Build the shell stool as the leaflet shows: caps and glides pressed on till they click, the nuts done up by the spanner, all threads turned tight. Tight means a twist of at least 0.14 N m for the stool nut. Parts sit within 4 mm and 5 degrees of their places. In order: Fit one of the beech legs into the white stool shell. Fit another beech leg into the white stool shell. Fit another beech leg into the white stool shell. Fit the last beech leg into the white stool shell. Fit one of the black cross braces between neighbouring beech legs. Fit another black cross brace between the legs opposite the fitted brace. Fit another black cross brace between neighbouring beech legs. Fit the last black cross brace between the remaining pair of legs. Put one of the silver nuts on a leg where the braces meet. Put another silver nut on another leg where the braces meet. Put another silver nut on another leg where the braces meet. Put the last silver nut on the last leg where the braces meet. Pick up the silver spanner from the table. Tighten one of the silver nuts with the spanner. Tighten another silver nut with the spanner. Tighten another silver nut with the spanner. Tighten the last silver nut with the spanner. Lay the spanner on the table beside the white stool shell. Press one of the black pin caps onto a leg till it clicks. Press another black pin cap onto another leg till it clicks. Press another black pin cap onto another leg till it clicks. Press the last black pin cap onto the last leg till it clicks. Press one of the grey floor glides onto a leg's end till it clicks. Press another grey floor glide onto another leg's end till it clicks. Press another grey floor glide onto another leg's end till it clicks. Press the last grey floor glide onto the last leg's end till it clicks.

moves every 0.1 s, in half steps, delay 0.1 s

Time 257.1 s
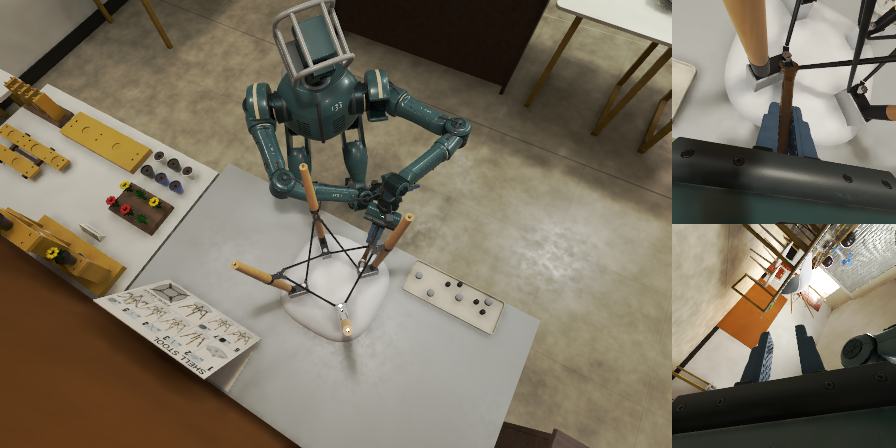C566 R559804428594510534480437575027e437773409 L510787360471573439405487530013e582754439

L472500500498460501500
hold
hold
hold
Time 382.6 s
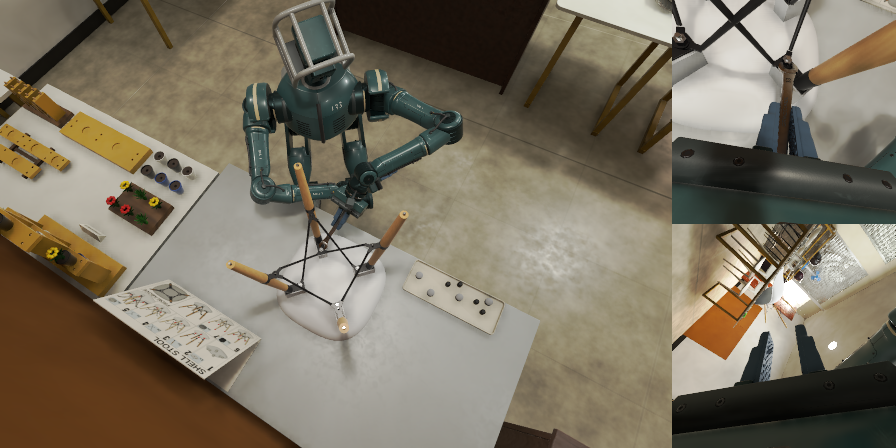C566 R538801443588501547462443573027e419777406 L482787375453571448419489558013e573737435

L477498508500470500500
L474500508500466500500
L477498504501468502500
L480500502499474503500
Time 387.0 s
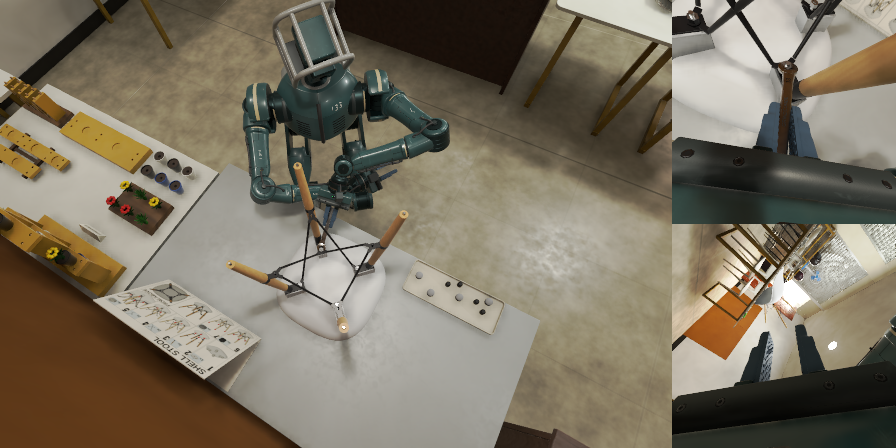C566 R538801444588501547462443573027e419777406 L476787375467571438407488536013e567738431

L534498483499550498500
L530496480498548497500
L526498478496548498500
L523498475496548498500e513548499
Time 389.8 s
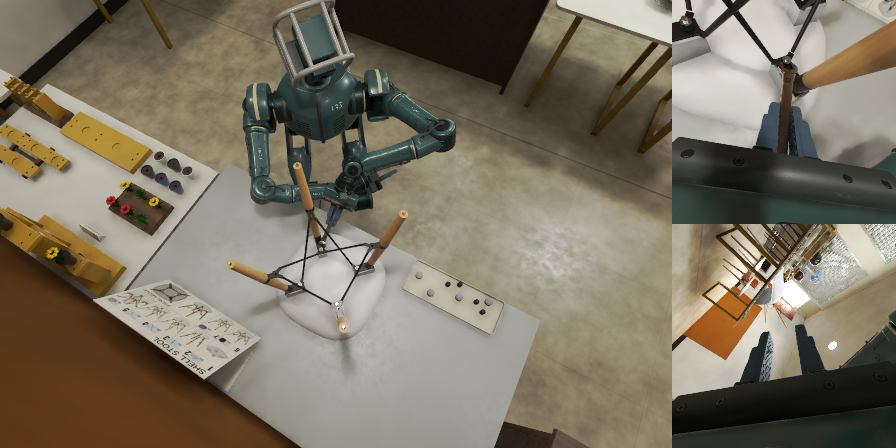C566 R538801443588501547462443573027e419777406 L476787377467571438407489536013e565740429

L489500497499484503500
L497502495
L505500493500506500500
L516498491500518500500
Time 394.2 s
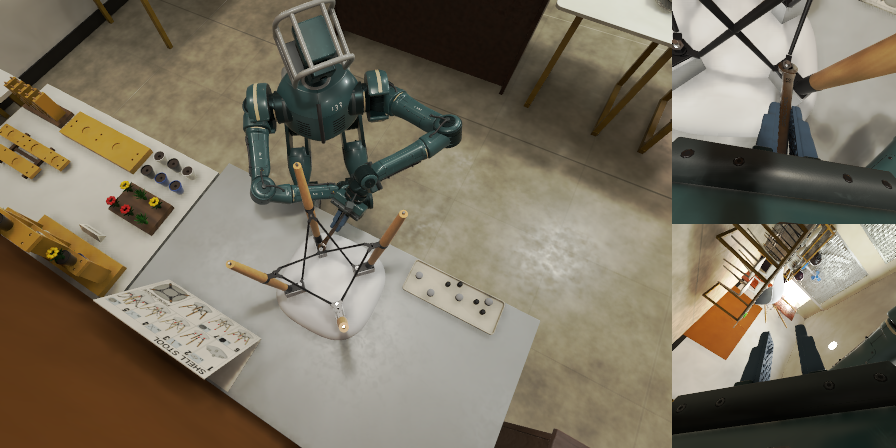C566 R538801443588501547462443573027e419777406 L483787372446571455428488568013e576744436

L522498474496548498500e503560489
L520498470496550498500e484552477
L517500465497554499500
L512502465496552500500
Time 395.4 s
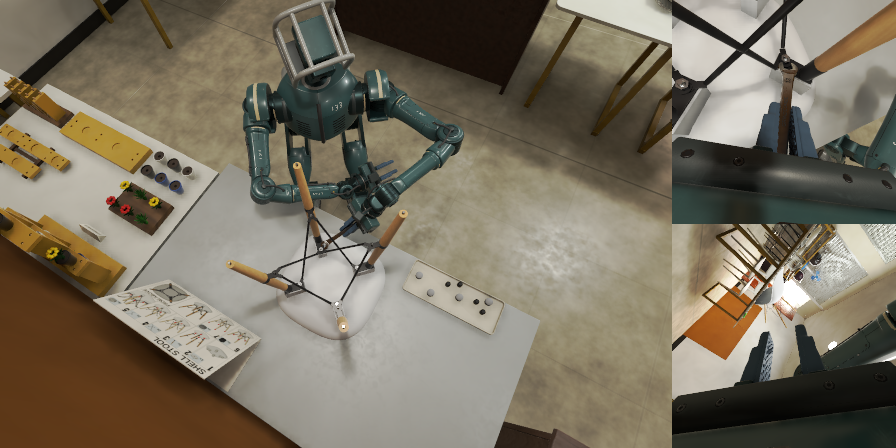C566 R538801443588501547462443573027e419777406 L488787370438571467444490582013e579749437

L470502524503448501500e485460495
L473502518501456502500e479486484
L487500505501476502500
L497500499
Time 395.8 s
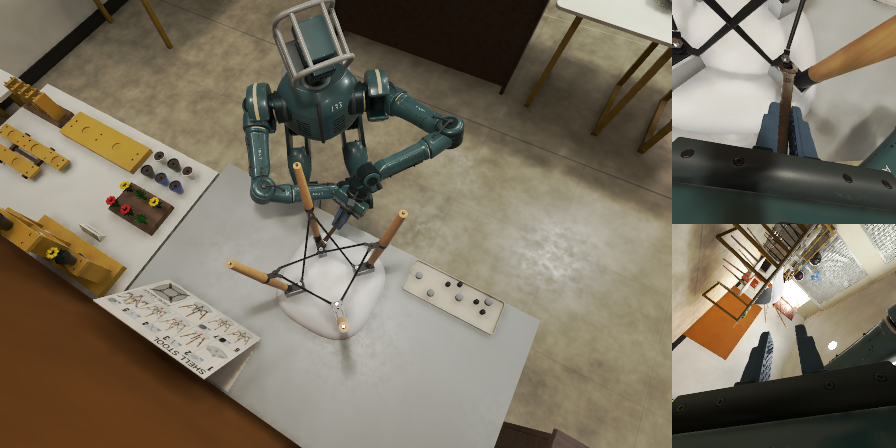C566 R538801443588501547462443573027e419777406 L482787375451571449421489560013e576744435

L500500500500498500500
hold
hold
L491500505500488500500
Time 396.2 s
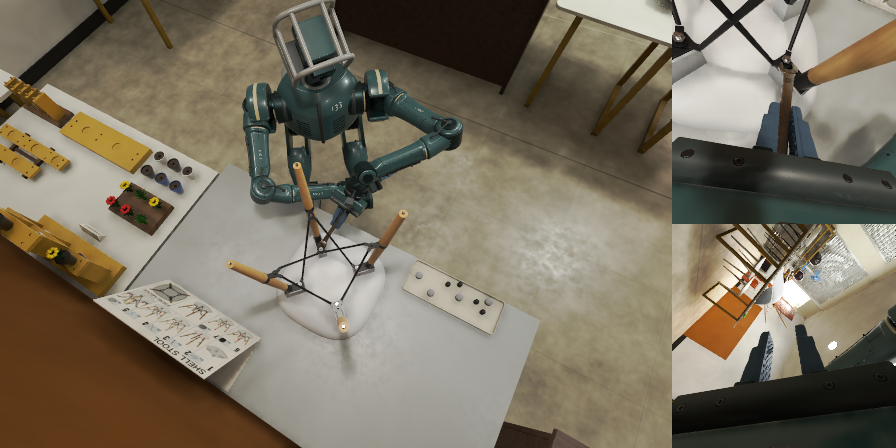C566 R538801443588501547462443573027e419777406 L482787375452571448420489558013e575744435

L482500508500476500500
L474500510499468498500
L475500509498466501500
L478500506498470501500
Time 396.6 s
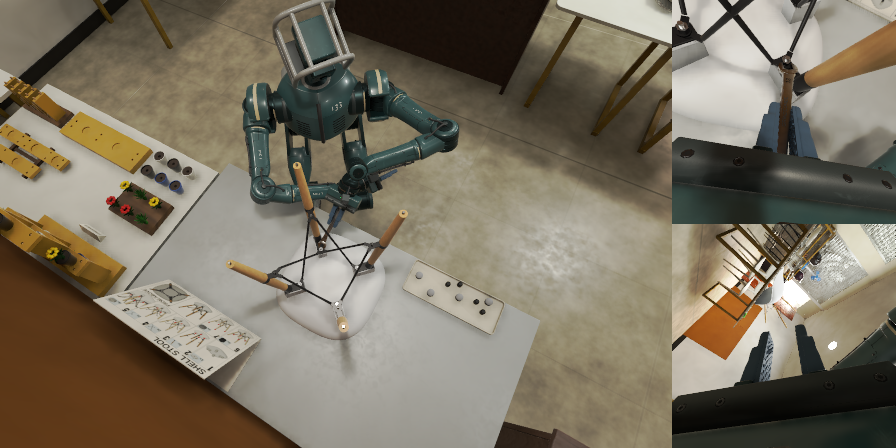C566 R538801443588501547462443573027e419777406 L478787377464571440410489542013e568742430

L479498500501474502500
L486498496501482502500
L497500495
L507500492500508500500
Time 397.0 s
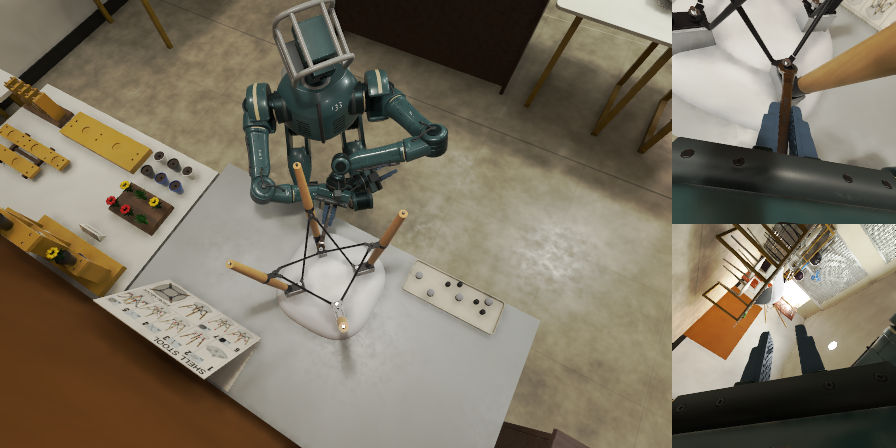C566 R538801443588501547462443573027e419777406 L474787377474571434404488526013e562741426

L516500491500520500500
L525498488500534500500e550506531
L533498486500546500500
L533496481499550498500
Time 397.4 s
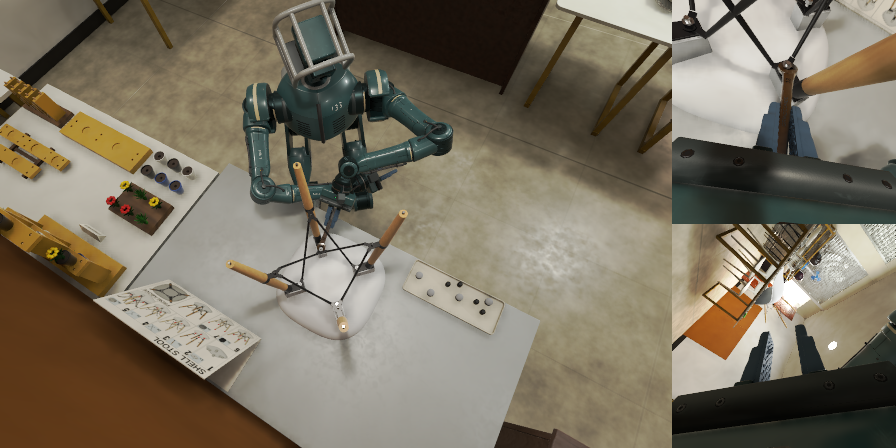C566 R538801444588501547462443573027e419777406 L478787375460571442412488545013e572743432

L530496480498548497500
L528498477496550498500
L526500473496552498500
L523500471496552498500
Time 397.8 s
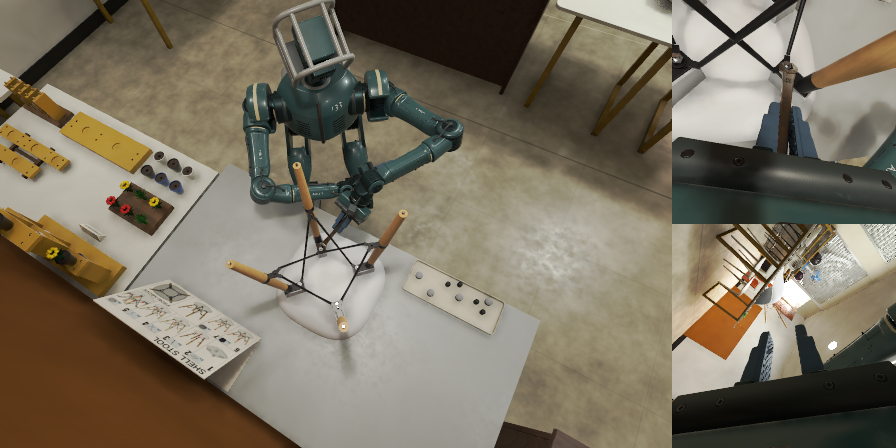C566 R538801443588501547462443573027e419777406 L485787370441571462437488576013e577750435

L518500467496552498500
L515502466497552499500
L512502468497548499500
L512500484497530499500
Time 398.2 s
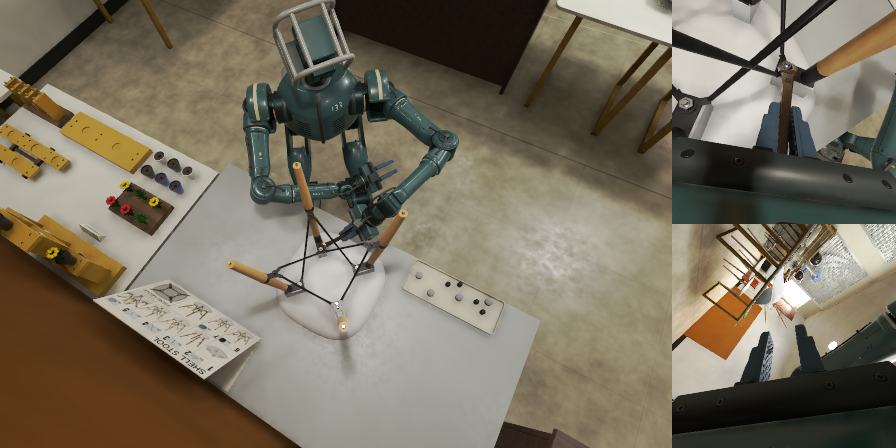C566 R538801443588501547462443573027e419777406 L489787363431571488472489595013e569758428

L512500500
L508498523499480498500
L495498540499456498500
L485496543499446498500e549454546
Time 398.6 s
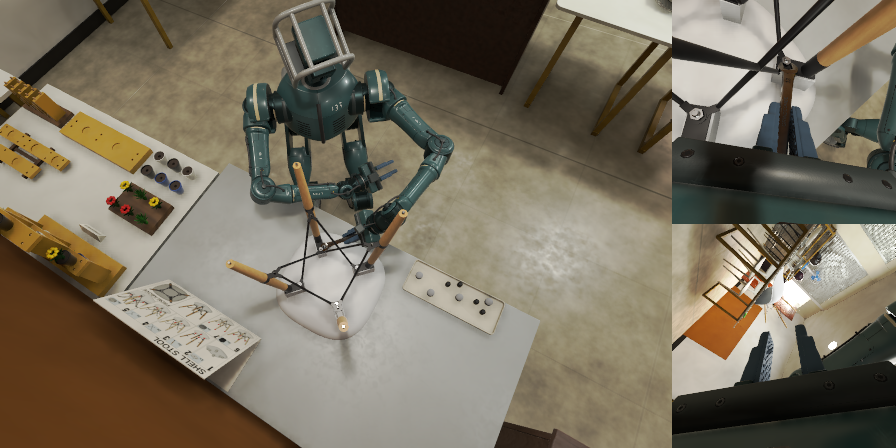C566 R538801443588501547462443573027e419777406 L491787365432572486469490595013e575756433

L480498537500446500500e529442534
L475500533501446502500
L475504528501448502500
L472504523501450502500e481470490
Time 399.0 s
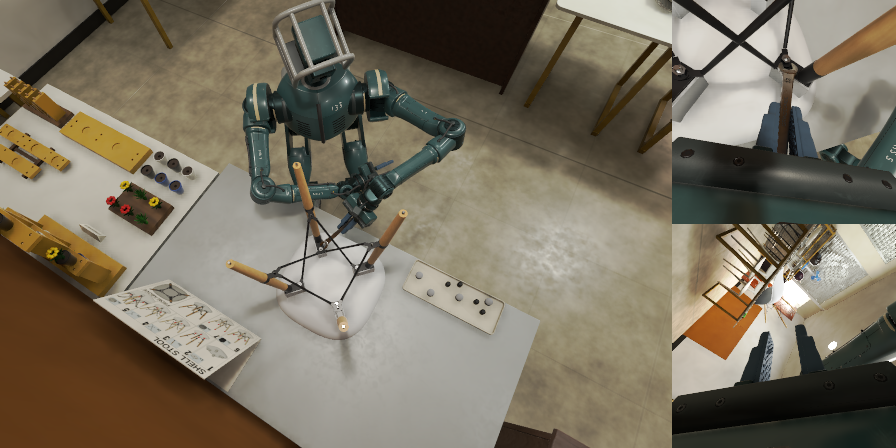C566 R538801443588501547462443573027e419777406 L486787373443571459434490575013e578744438

L476502514501462502500e481494483
Le490502490
L499500498500496500500
L501500497500498500500
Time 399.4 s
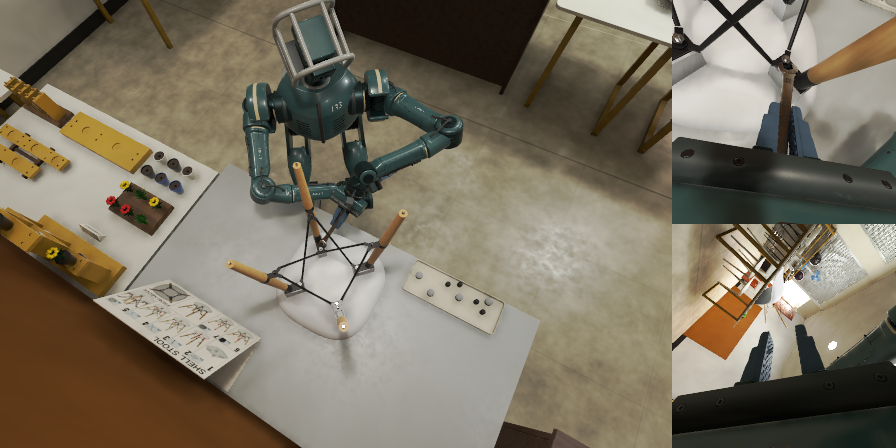C566 R538801443588501547462443573027e419777406 L482787375452571448420489559013e575743435

hold
hold
L493500504500492500500
L483498510500480500500
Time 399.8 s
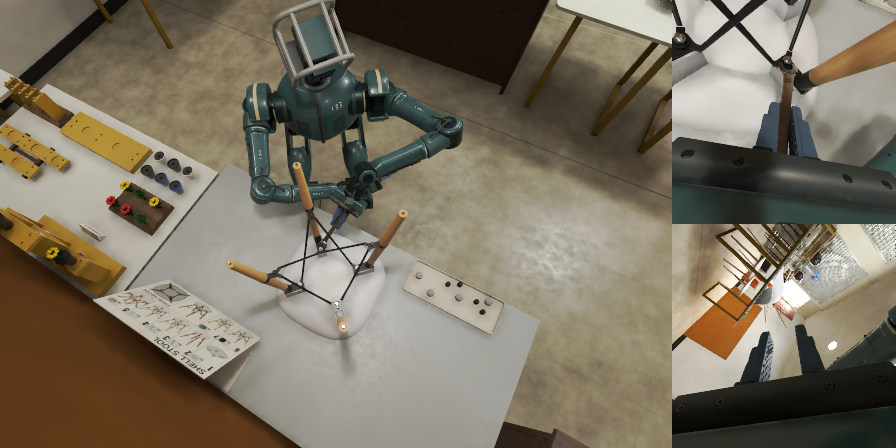C566 R538801444588501547462443573027e419777406 L482787375453571448419489558013e575742435

L475498512500470500500
L475500509500466500500
L476502507498468501500
L479500503499472503500
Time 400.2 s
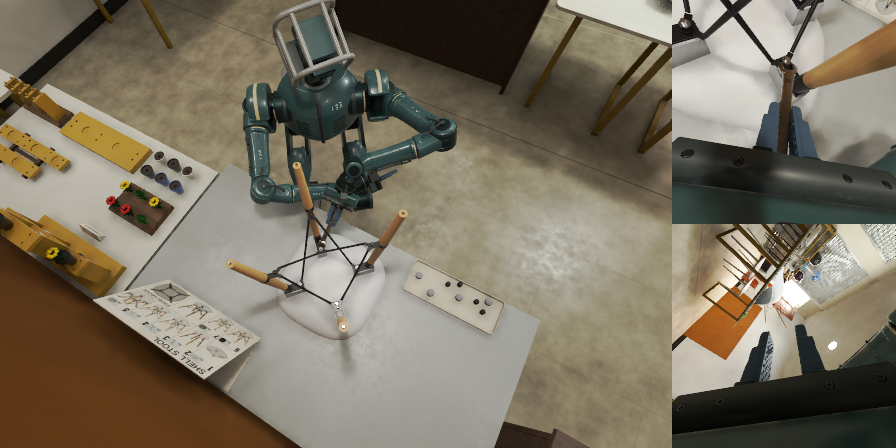C566 R538801443588501547462443573027e419777406 L477787377466571438408489538013e566740429

L485498497501480502500
L493500495501490502500
L503500494501502502500
L511498491500514500500
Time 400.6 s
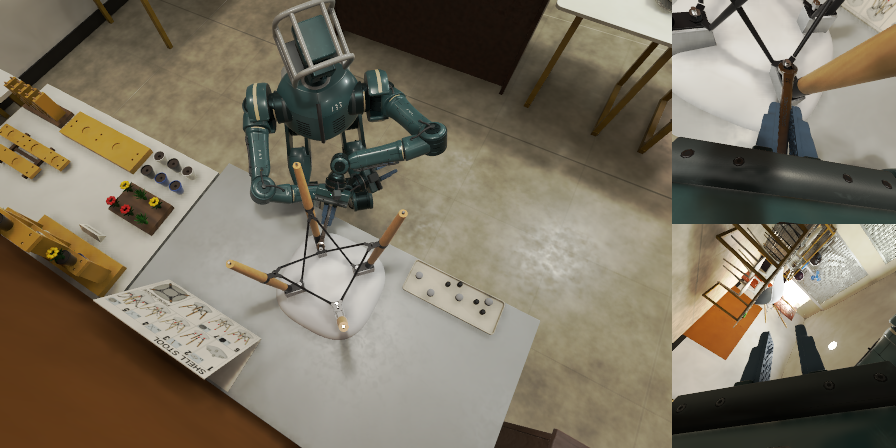C566 R538801443588501547462443573027e419777406 L474787377473571434404488526013e562740427

L522498490500528500500
L530500488500542500500e555508535
L532498484499548498500e553510536
L532498479498550497500
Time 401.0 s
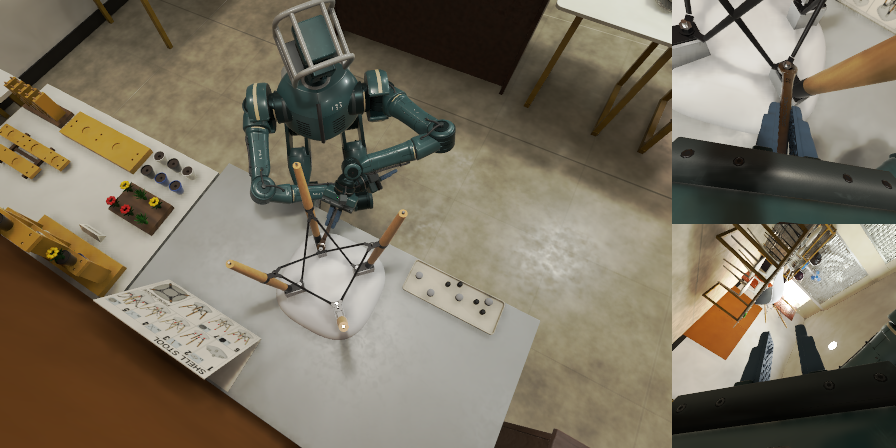C566 R538801443588501547462443573027e419777406 L479787374457571444414487550013e573742433

L528498477498550497500
L525498476497548499500e516542504
L524498473497550499500e505560493
L520498470496552498500
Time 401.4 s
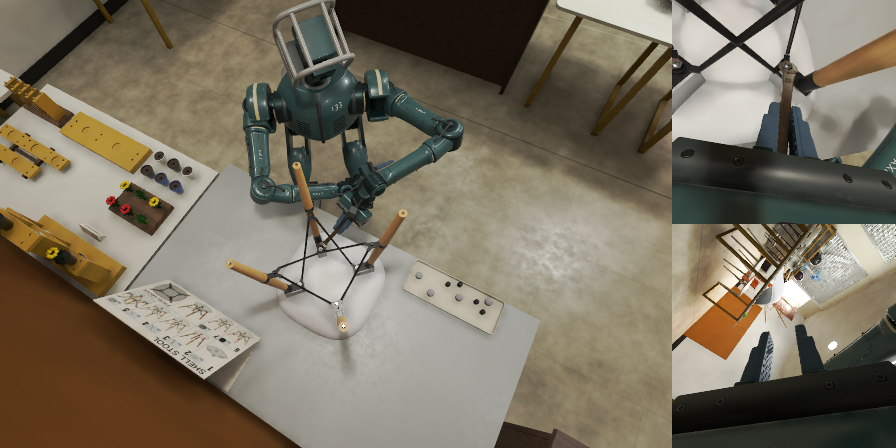C566 R538801443588501547462443573027e419777406 L485787369439571465440488579013e577752434

L516502468495552499500
L515502466496552500500
L513500474497542499500
L511500491497520499500
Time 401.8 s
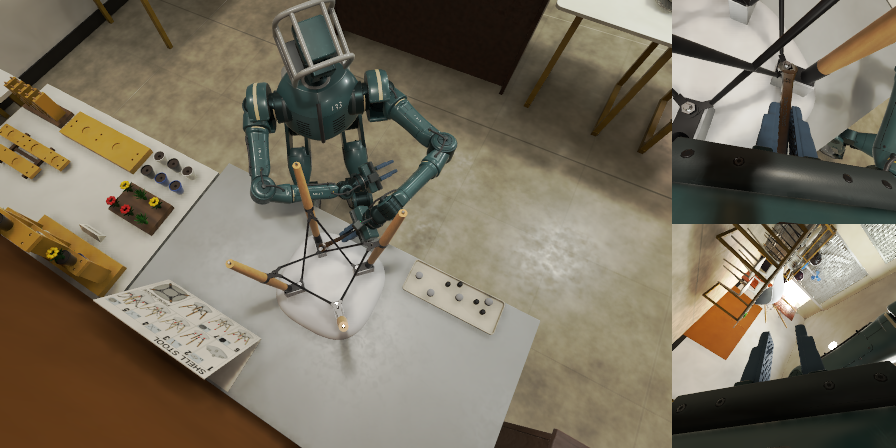C566 R538801443588501547462443573027e419777406 L489787362430571491476488596013e568759428

L510500513497494499500
L502498531499468498500
L490498543499450498500
L481498543500444500500
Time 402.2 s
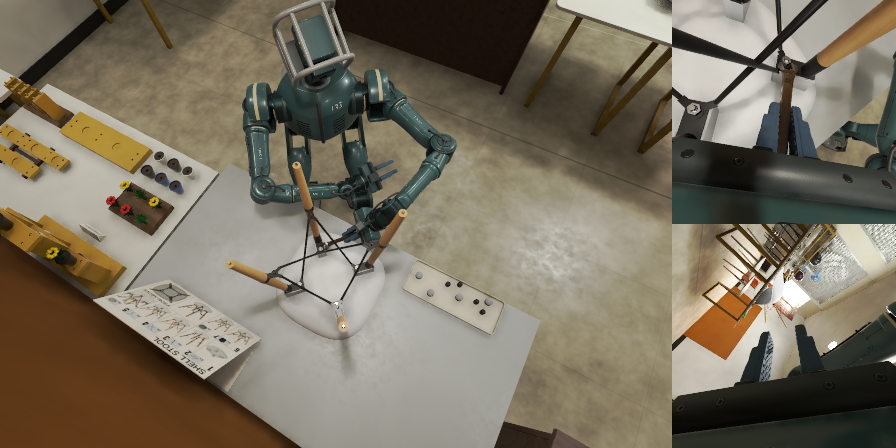C566 R538801444588501547462443573027e419777406 L490787366433572482464490593013e576756434

L479500535501446502500
L475502528501448502500
L470502524503448501500
L472502519501454502500e479484484
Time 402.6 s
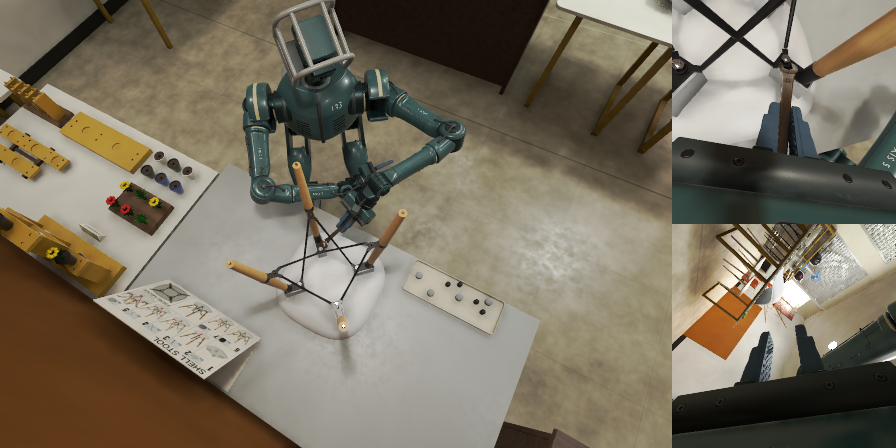C566 R538801443588501547462443573027e419777406 L485787374445571456431490571013e578747436

L483500507501472502500e485504486
L496500500
L500500500500498500500
hold
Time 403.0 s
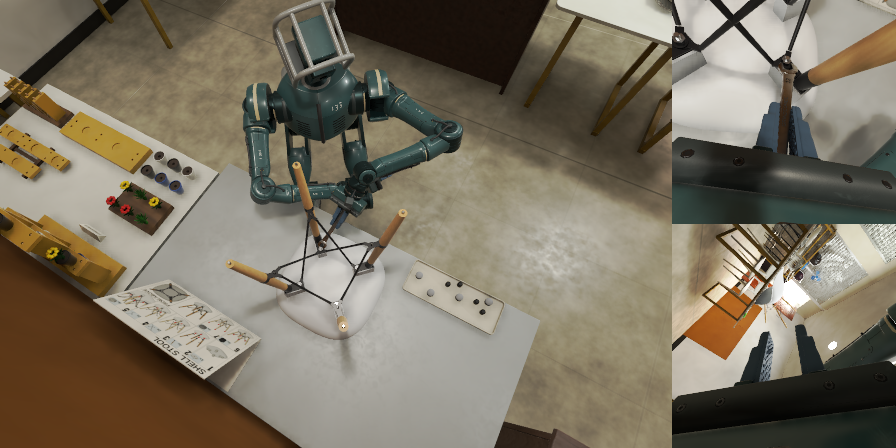C566 R538801443588501547462443573027e419777406 L481787375452571448420489558013e576747434

hold
hold
L491498505500488500500
L480496509502476499500
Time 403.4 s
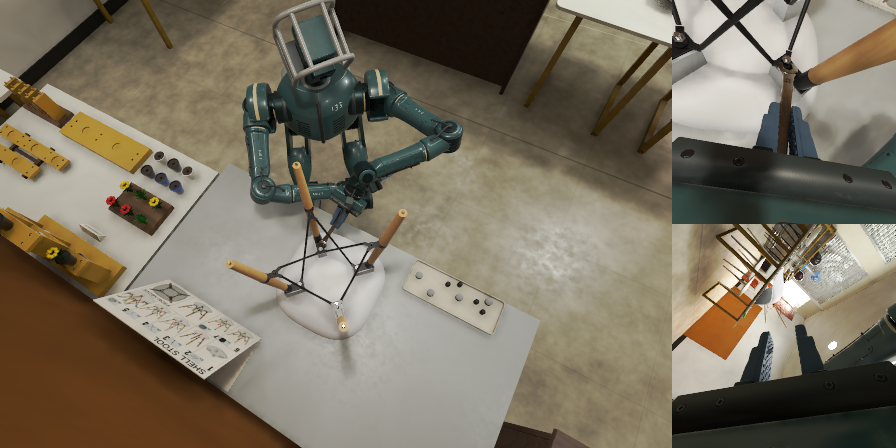C566 R538801443588501547462443573027e419777406 L481787376453571447419489557013e575747434

L474496510502468499500
L474500508500466500500
L478502506498470501500
L480502502498474501500
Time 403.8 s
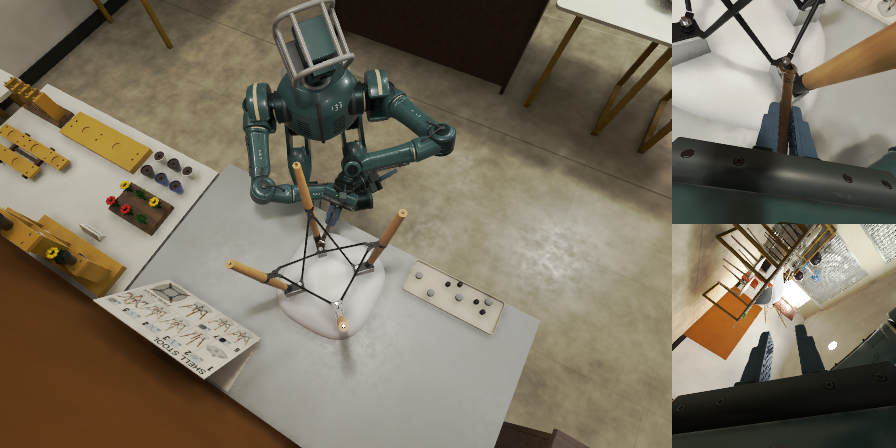C566 R538801443588501547462443573027e419777406 L476787378467571438407489536013e566744428

L487500498501482502500
L496498493
L507498492500508500500
L516500491500520500500
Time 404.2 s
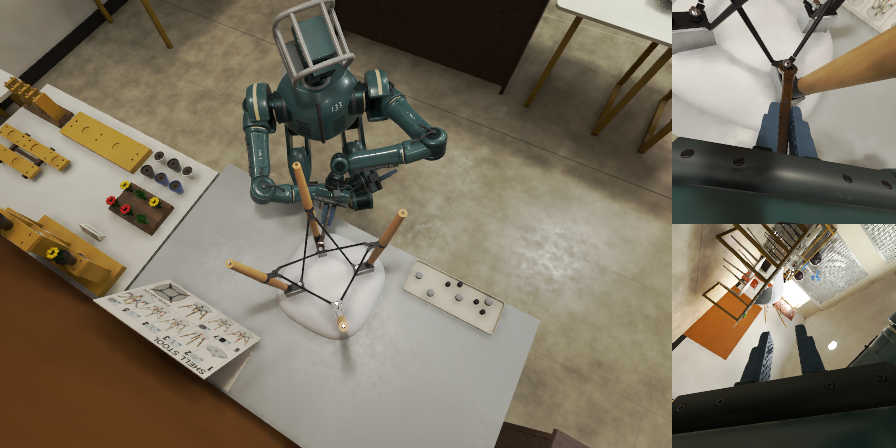C566 R538801443588501547462443573027e419777406 L474787377473571435404488527013e563744426

L525498488502534499500e549506529
L532498484500546500500e557506539
L533498481499550498500e550512536
L530498480498550497500
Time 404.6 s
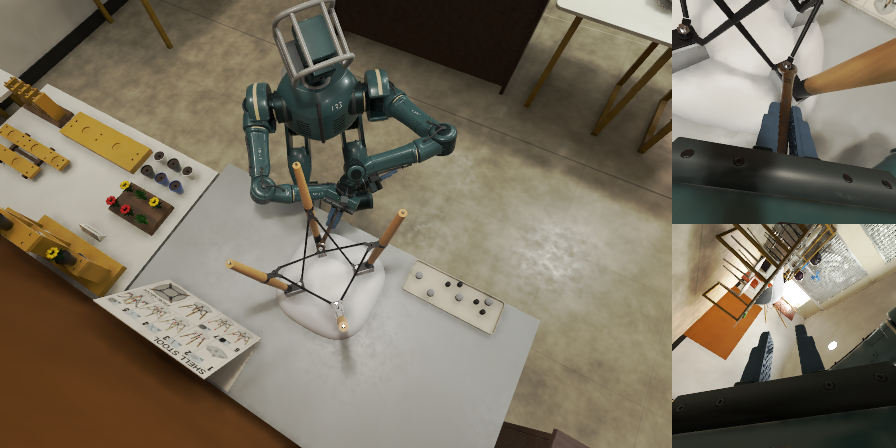C566 R538801443588501547462443573027e419777406 L480787374454571447417487554013e574747433

L530498476496552498500
L526498473497552499500
L523498468497552499500
L518500467495552499500
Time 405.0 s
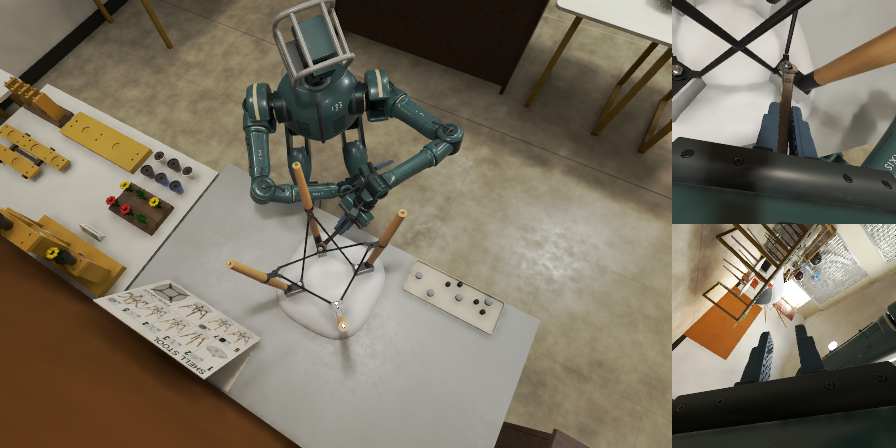C566 R538801443588501547462443573027e419777406 L486787368437572469445487583013e576754433

L515500466495552499500
L513502467496548500500
L512500484497528499500
L512500505497504499500
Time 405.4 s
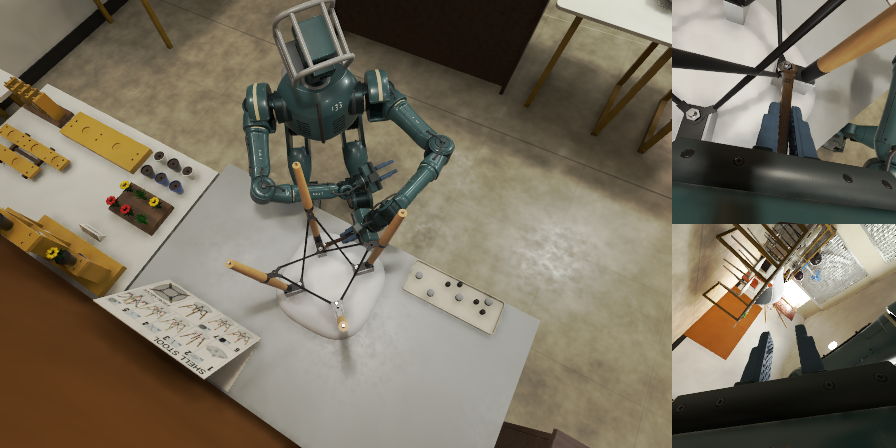C566 R538801443588501547462443573027e419777406 L489787361430571494480489597013e568759427

L508500526497476499500
L495498540499454498500
L484498541500446500500e544454541
L478498538501446502500e527446531
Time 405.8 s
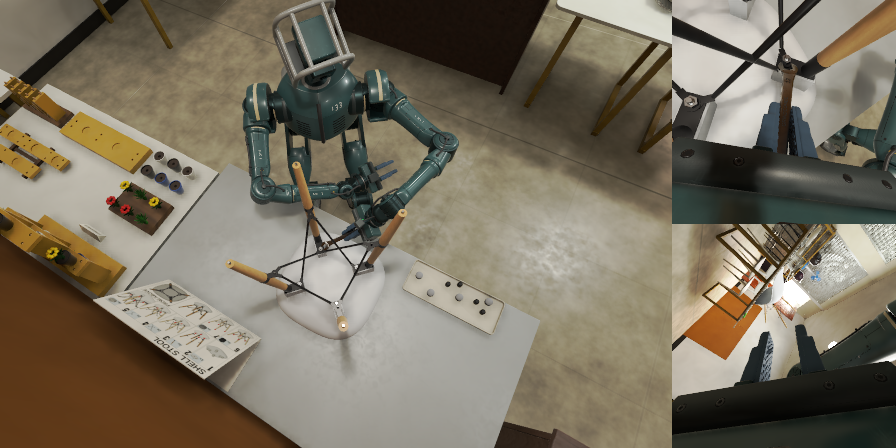C566 R538801443588501547462443573027e419777406 L489786368434572477458491590013e577754435

L475498533503446501500e510450517
L470500529502446499500e491456501
L467504523500448500500e479470487
L479504512499464503500
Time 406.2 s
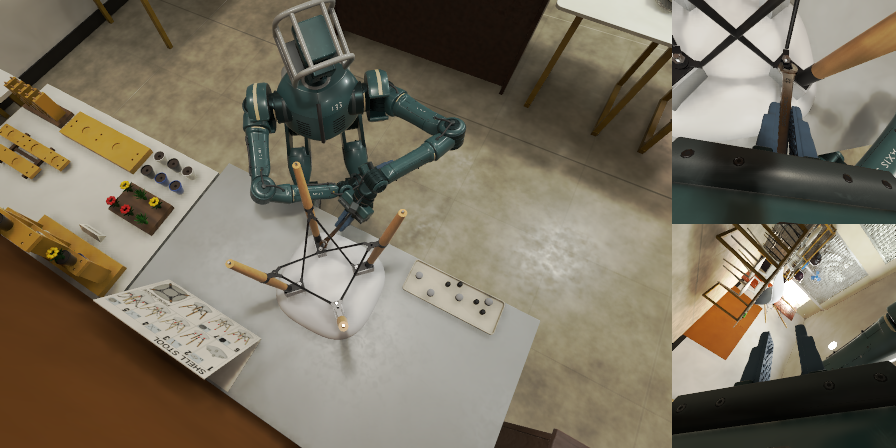C566 R538801443588501547462443573027e419777406 L483787375448572454426490567013e576745436

hold
hold
hold
L487498505502486499500
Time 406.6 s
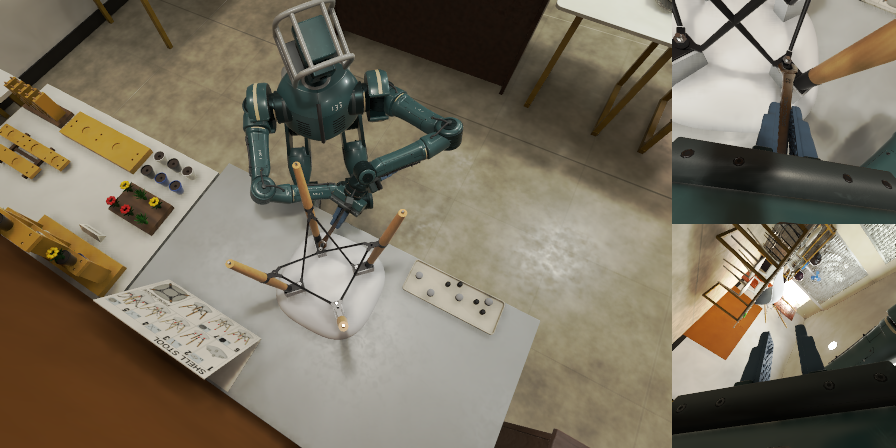C566 R538801443588501547462443573027e419777406 L482787376452571448420489559013e576745435

L476498511502472499500
L474498510500468500500
L474500508498466501500
L477500504498470501500
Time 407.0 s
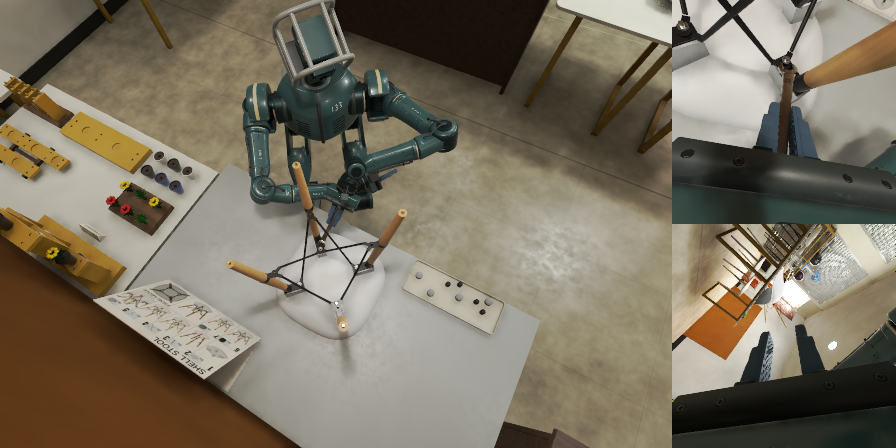C566 R538801443588501547462443573027e419777406 L477787377464571440410489541013e567742429

L480498502500474500500
L489500497501484502500
L497502495
L505500493501506502500
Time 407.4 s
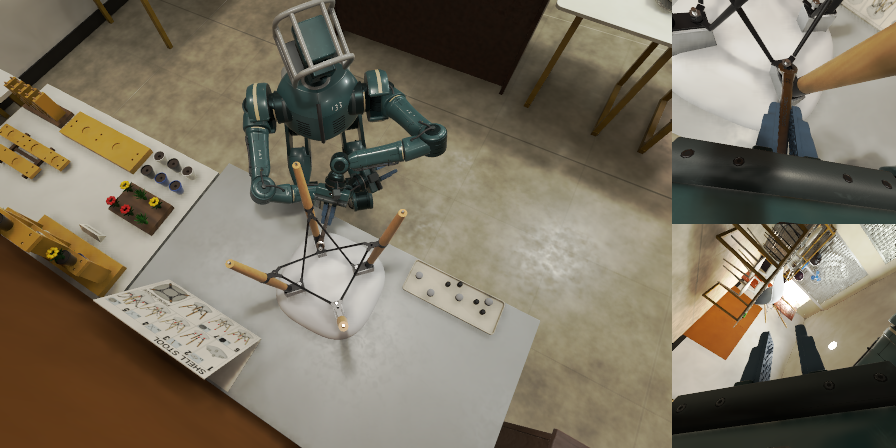C566 R538801443588501547462443573027e419777406 L474787377474571435404489526013e561741426

L515498489500518500500e531500517
L525498488500534500500e552508530
L533498486500546500500e561514539
L534498483499550498500
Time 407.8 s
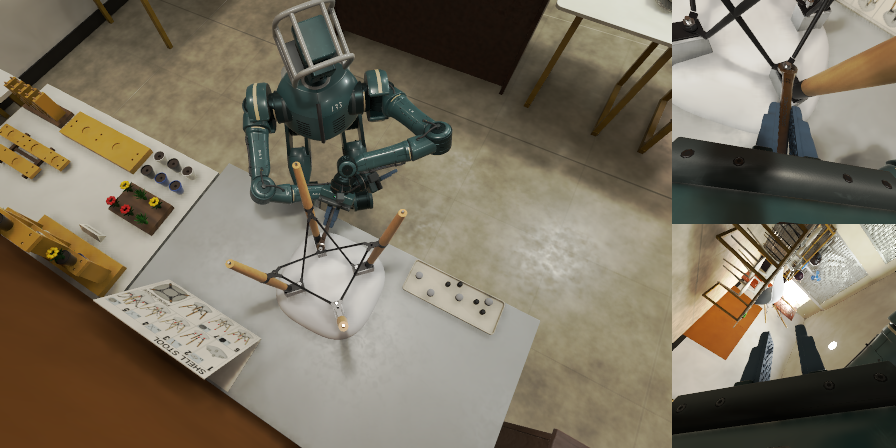C566 R538801443588501547462443573027e419777406 L478787375461571442411487544013e571743432

L532498479498552497500
L530498476496552498500
L526498473497552499500
L523498471496552498500
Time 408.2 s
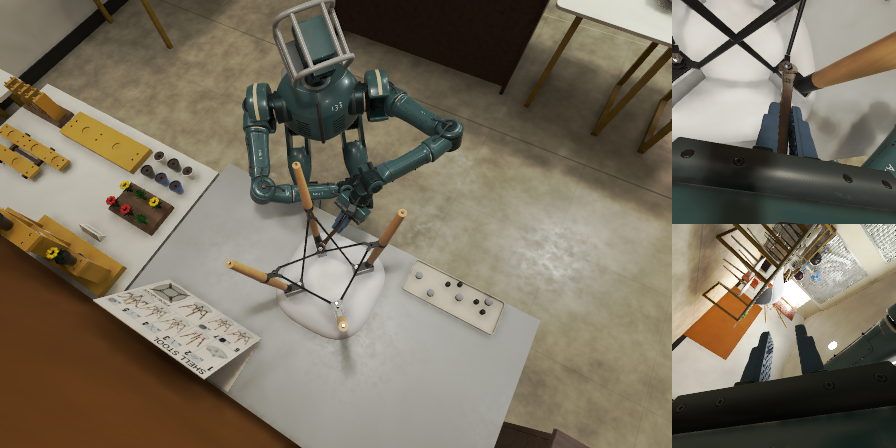C566 R538801443588501547462443573027e419777406 L484787370441571462436488576013e577750435

L520498466496554498500
L517500465497552499500
L512502468496548500500
L512502484496528500500
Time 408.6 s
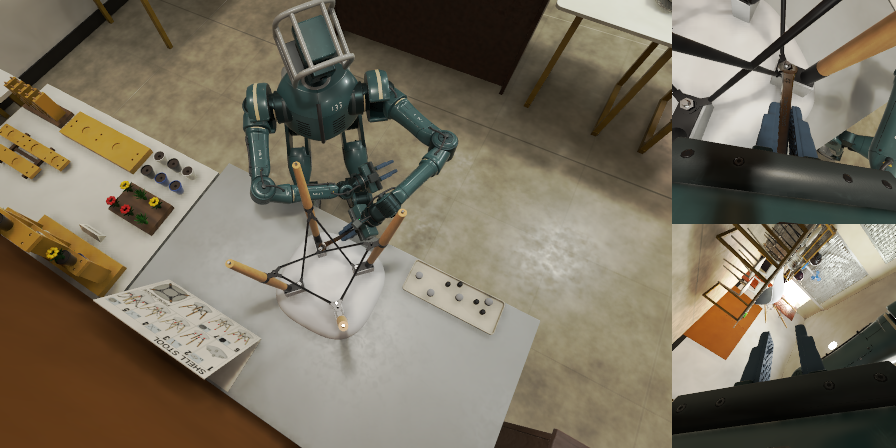C566 R538801443588501547462443573027e419777406 L489787363431572489472488595013e569757428

L513500502497506499500
L507498524499478498500
L494498538499454498500
L485498543500444500500e550454547
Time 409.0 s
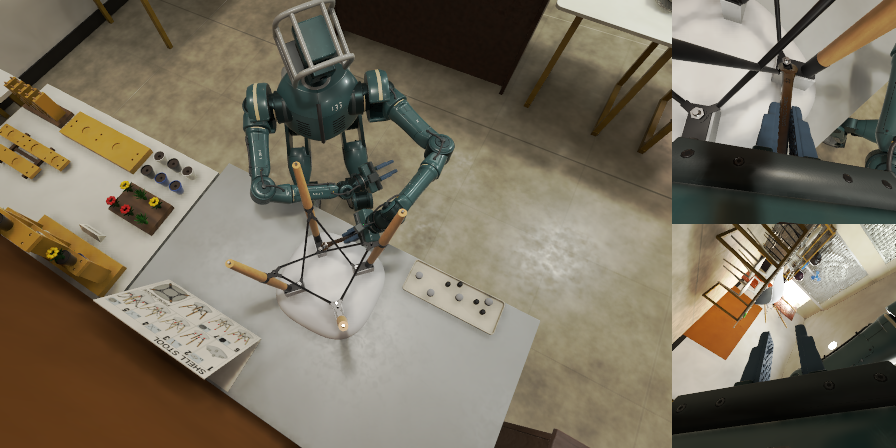C566 R538801443588501547462443573027e419777406 L490787365432572485468490594013e575755433

L478498538500446500500
L473500534500446500500
L472504528501448502500
L472504523501450502500e480472489
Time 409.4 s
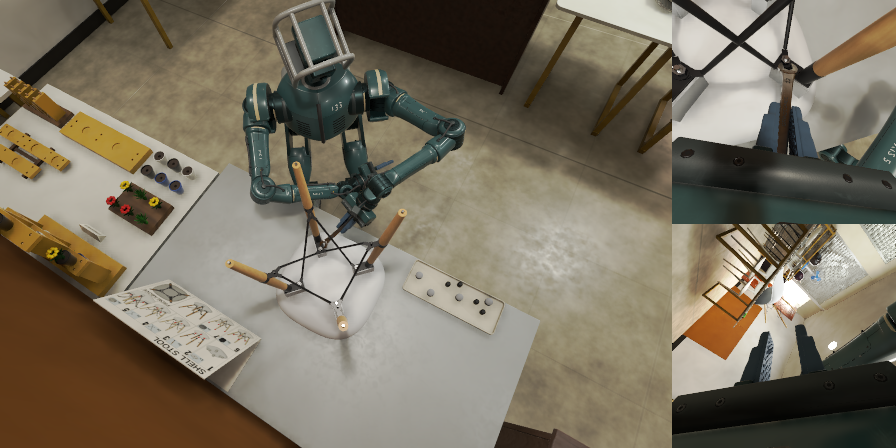C566 R538801443588501547462443573027e419777406 L485787373443571458433490574013e578743437

L479502512501464502500e482494485
L490498503501484502500e491500492
Le496500498
hold
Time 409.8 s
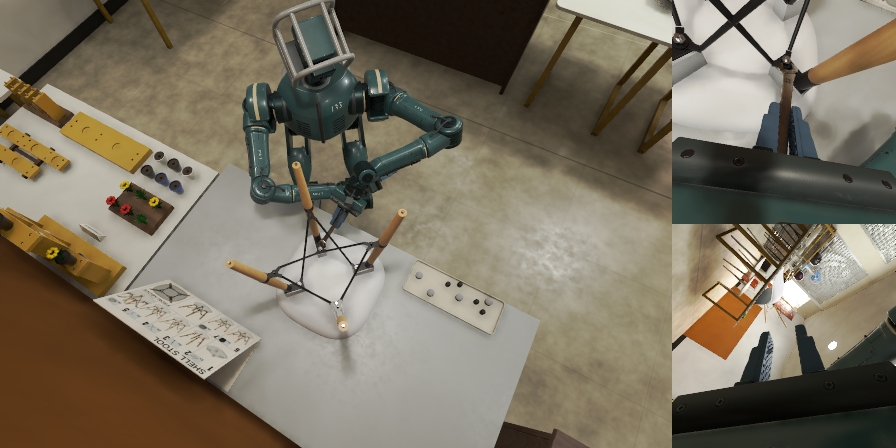C566 R538801443588501547462443573027e419777406 L481787376452571448420489559013e575742435

hold
L493500504500490500500
L482500508500478500500
L474500510499470498500
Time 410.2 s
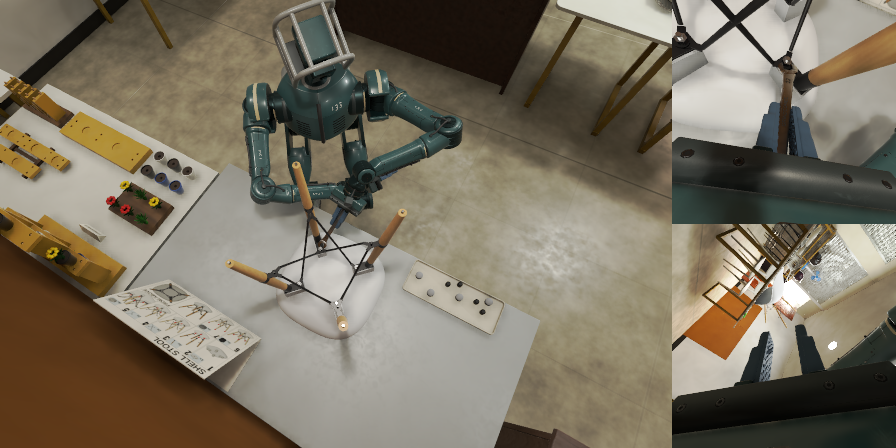C566 R538801443588501547462443573027e419777406 L480787376455571446417488554013e573741433

L475500509499466498500
L476500507499468503500
L479500503499472503500
L486500499501480502500
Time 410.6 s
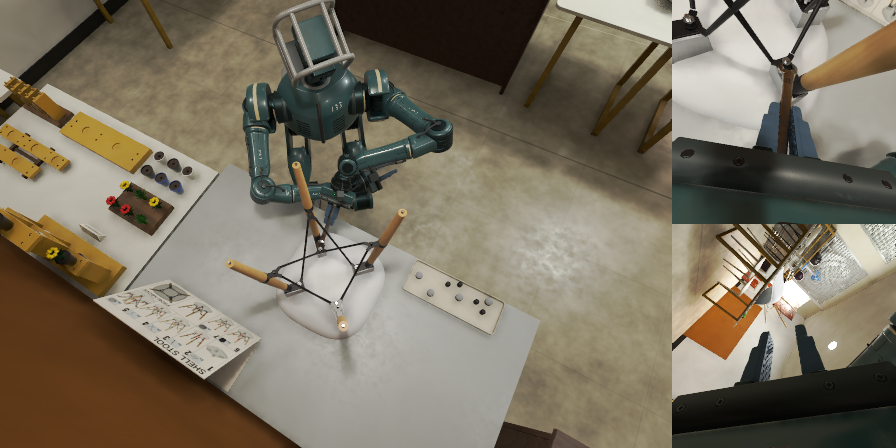C566 R538801443588501547462443573027e419777406 L475787378470571436406489532013e563739427

L494500494501490502500
L505500493500504500500
L513498490500516500500
L524498489500530500500
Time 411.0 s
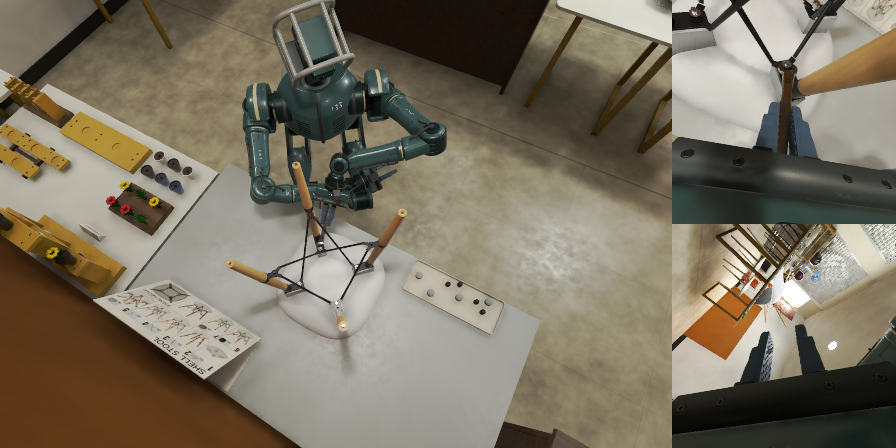C566 R538801443588501547462443573027e419777406 L474787377472571435405489529013e563739428

L531498487500542500500
L532498484499548498500e549512534
L532498479499550498500
L528498477499548498500
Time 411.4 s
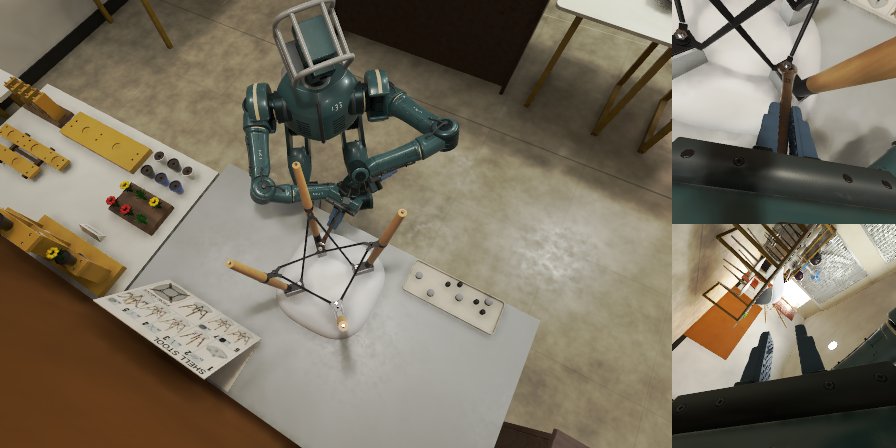C566 R538801443588501547462443573027e419777406 L481787374452571450420488559013e575743435

L525498474496548498500e515544503
L524500473495550499500e501556490
L522500469496552500500e486550480
L518500467497552499500
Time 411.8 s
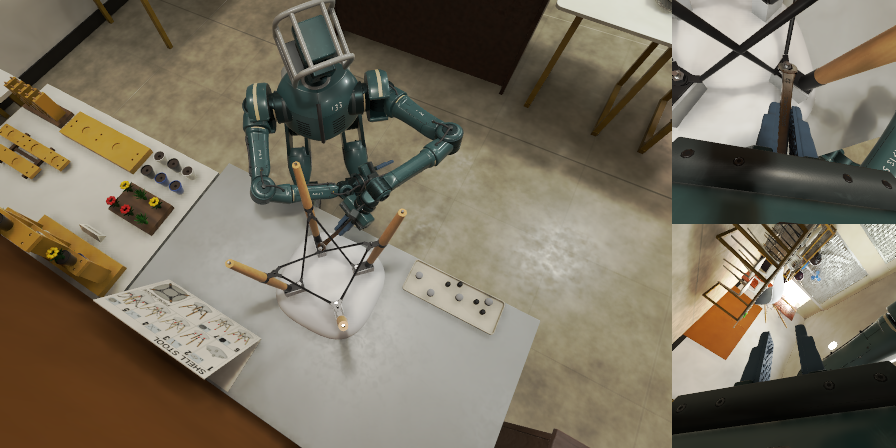C566 R538801443588501547462443573027e419777406 L486787368436571472449488585013e575755433

L514500464496552498500
L511502475496540500500
L512500493496518500500
L511500515497492499500
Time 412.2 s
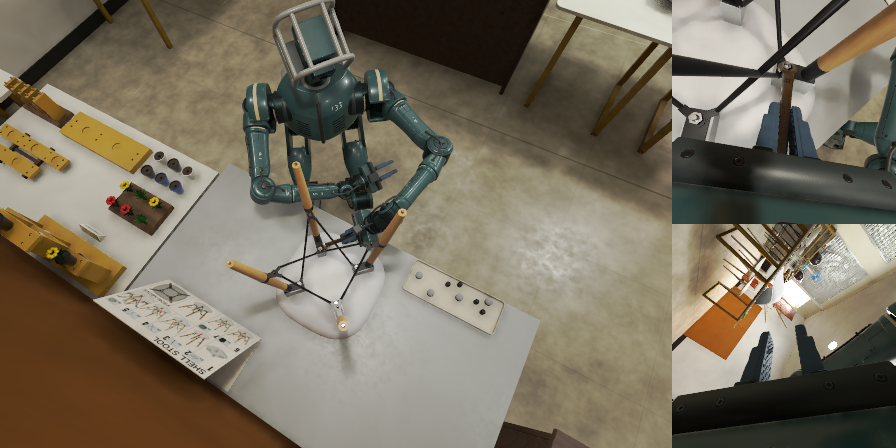C566 R538801443588501547462443573027e419777406 L489787362430571494480489597013e568759427

L501498534499464498500
L489496541501448497500
L480496541500444500500
L475500537501444502500
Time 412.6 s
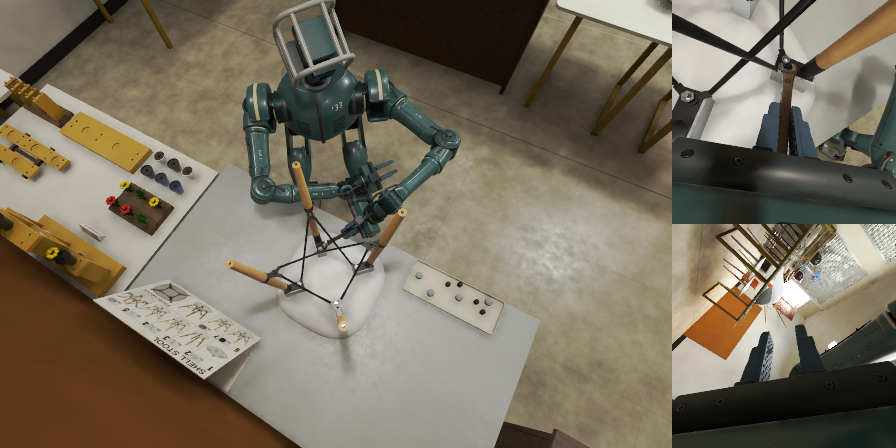C566 R538801444588501547462443573027e419777406 L489786369436572474453490588013e578753436

L472502532501444502500
L468502525502446499500e482468489
L474502515501458502500e478490482
L487502505499476503500e489504488
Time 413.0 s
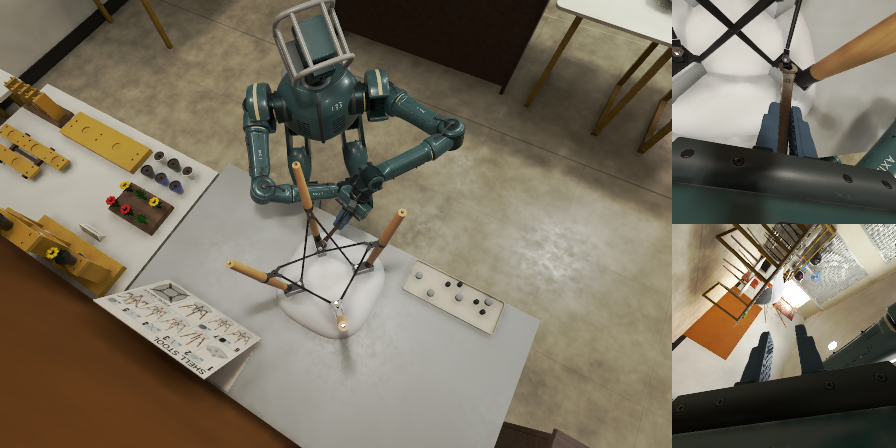C566 R538801443588501547462443573027e419777406 L482787376450571451423490563013e576747435

hold
L500500500
hold
L497498502502496499500
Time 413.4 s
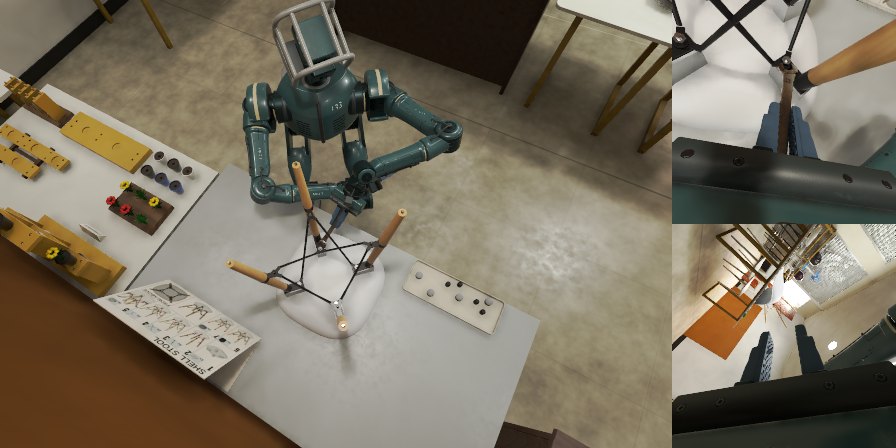C566 R538801443588501547462443573027e419777406 L481787376453571448419489558013e576747434

L487498505502484499500
L478498510500472500500
L474502510498466501500
L474502508498466501500
